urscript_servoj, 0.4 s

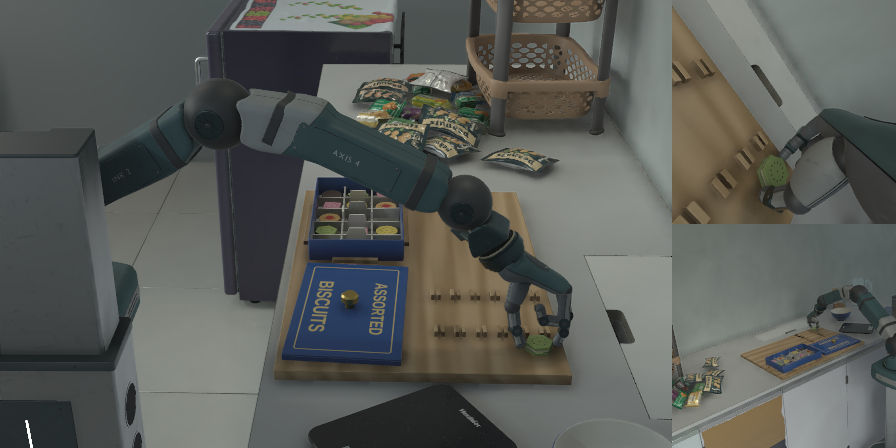R joints 101 49 64 28 -18, -75 -727 36, -20 -2 -98, 6 -100 0, 24, tips 15 20 124, 15 73 125, 6 44 70. Torso joints 535. Base. Camera -1228 -470 783, 90 3 -44, 2 -100 -1
servoj([1.7600, 0.8577, 1.1154, 0.4927, -0.3185])
rq_move(192)
set_thumb([0.015, 0.020, 0.124])
set_index([0.015, 0.073, 0.125])
set_middle([0.006, 0.044, 0.070])
set_torso([0.535])
set_base([0.000, 0.000, 0.0000])

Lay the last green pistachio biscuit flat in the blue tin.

servoj([1.7442, 0.8148, 1.2242, 0.3534, -0.6131])
rq_move(232)
set_thumb([0.015, 0.023, 0.124])
set_index([0.015, 0.070, 0.125])
set_base([0.000, 0.000, 0.0005])
